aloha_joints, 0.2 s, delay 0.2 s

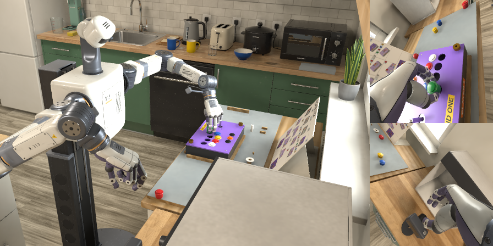R joints 98 95 -66 105 103 -84 -8, 421 -480 317, 0 0 -100, 94 35 0, 35, tips 15 22 124, 23 72 126, 6 72 125, -10 41 66, -21 39 60. L joints 75 83 -82 113 105 -52 -33, 461 320 100, 1 0 -100, -56 83 0, 22, tips 15 -29 124, 24 -66 125, 6 -66 125, -10 -42 56, -22 -42 51. Torso joints 700. Camera 795 -1181 897, -26 85 -45, 95 30 2
[1.313, 1.447, -1.436, 1.980, 1.826, -0.901, -0.579, 0.23, 0.015, -0.029, 0.124, 0.024, -0.066, 0.125, 0.006, -0.066, 0.125, -0.010, -0.042, 0.056, -0.022, -0.042, 0.051, 1.712, 1.664, -1.159, 1.830, 1.802, -1.467, -0.134, 0.36, 0.015, 0.022, 0.124, 0.023, 0.072, 0.126, 0.006, 0.072, 0.125, -0.010, 0.041, 0.066, -0.021, 0.039, 0.060, 0.700]

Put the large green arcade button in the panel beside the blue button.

[1.305, 1.445, -1.439, 1.979, 1.820, -0.891, -0.581, 0.08, 0.016, -0.042, 0.120, 0.023, -0.059, 0.123, 0.006, -0.059, 0.123, -0.011, -0.042, 0.057, -0.021, -0.042, 0.051, 1.712, 1.664, -1.159, 1.831, 1.802, -1.467, -0.134, 0.37, 0.016, 0.021, 0.125, 0.024, 0.073, 0.126, 0.006, 0.072, 0.125, -0.010, 0.041, 0.065, -0.021, 0.039, 0.060, 0.700]
